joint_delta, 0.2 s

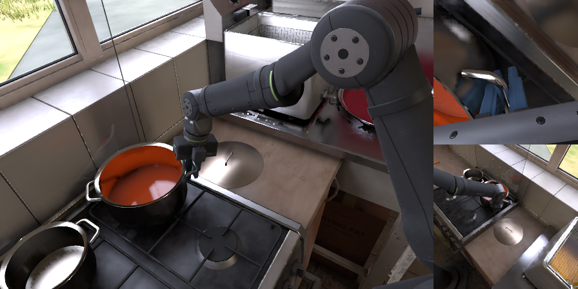R joints 55 44 75 14 56 19, 416 -483 71, 21 5 -98, -96 -16 -21, 10. Camera 419 106 659, -11 -76 -64, -98 19 -6

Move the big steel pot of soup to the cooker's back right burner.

R497504493485511515490
